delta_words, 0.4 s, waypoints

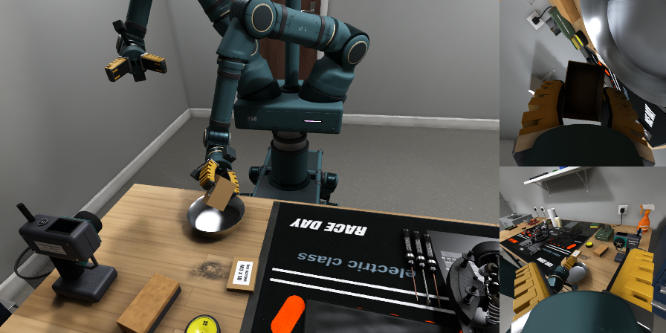R -297 180 723, 37 15 -91, -93 0 -38, 87. L -101 426 540, 11 19 -97, 68 70 22, 49. Camera 525, -4 56 83, 100 6 0

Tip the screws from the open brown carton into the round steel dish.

R right 0 L left 7 up 3 away 5 tipnear 7 cw 2 tipright 9 close 4
